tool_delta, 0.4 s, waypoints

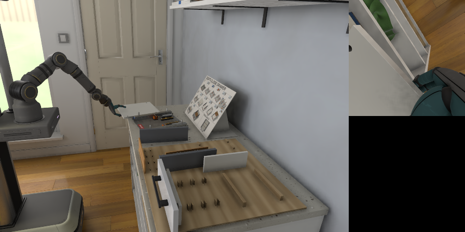R -341 612 1616, 91 14 40, -13 99 -6, 34, tips 13 16 105, 18 62 105, 4 62 105. Base. Camera 627, 1 37 93, 100 -2 0

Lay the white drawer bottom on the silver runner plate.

R500497500502501500491t500506500i500495500m500495500
